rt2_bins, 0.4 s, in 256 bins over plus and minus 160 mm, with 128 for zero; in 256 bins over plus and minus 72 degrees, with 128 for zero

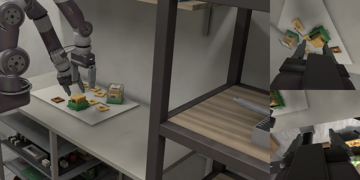R 334 -255 249, 0 0 -100, 0 -100 0, 94. L 459 -55 108, 45 2 -89, -61 74 -29, 60. Base. Camera -572 -1322 796, 70 60 -38, 67 -74 5

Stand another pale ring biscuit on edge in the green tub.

0 128 128 128 128 128 128 0 141 110 129 95 149 177 93 128 128 128
